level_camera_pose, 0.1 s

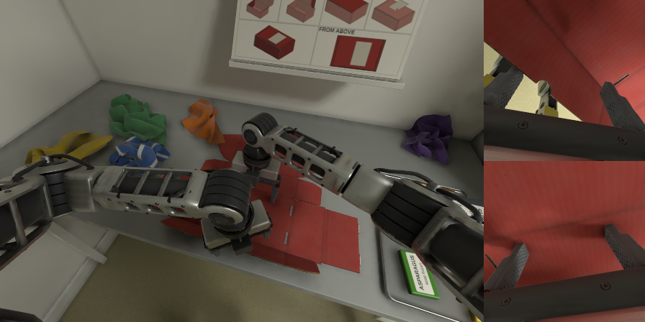R 31 502 325, -3 99 -10, 95 0 -31, 100. L -2 456 173, 9 99 8, 95 -11 30, 100. Base. Head 9 49. Camera 1357, 0 75 66, 100 0 0
R508625331497599490595500469100 L500614293509599508595489530100 B500500500 E500500

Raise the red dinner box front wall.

R508628331492597477595500469100 L500613296509599508595490529099
